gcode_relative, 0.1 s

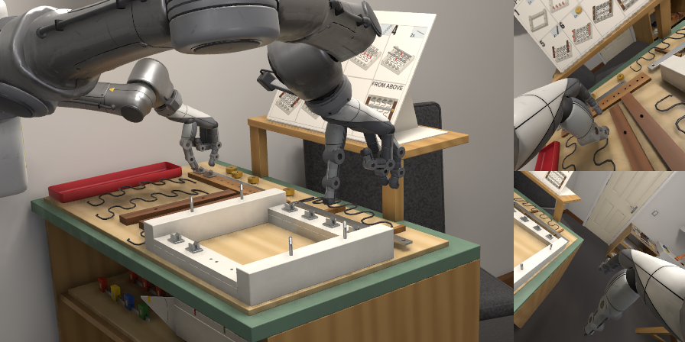R 505 -395 236, 0 0 -100, 100 -1 0, 104, tips 9 -10 133, 26 112 135, 7 113 135, -11 43 72. L 686 319 105, 3 0 -100, -100 0 -3, 15, tips 15 -29 134, 17 -73 136, 7 -47 80, -11 -44 71. Base. Camera -300 -1278 592, 56 79 -26, 81 -59 -5

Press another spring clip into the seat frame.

T2 G91 G1 X13.9 Y19.1 Z-2.8 A0.0 B0.0 C0.0 S14.8
